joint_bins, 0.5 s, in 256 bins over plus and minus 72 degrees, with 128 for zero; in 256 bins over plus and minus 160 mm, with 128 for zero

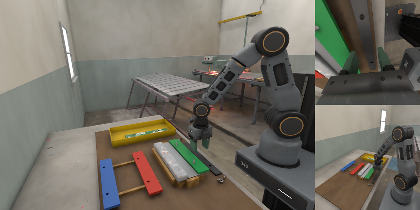R joints 33 12 133 0 35 -123, 330 -175 981, 0 0 -100, -100 -1 0, 51. Torso joints 563. Base. Camera 746 401 1404, -33 -89 -30, -93 36 -3

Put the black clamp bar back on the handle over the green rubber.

128 131 128 128 125 128 122 128 128 128 128
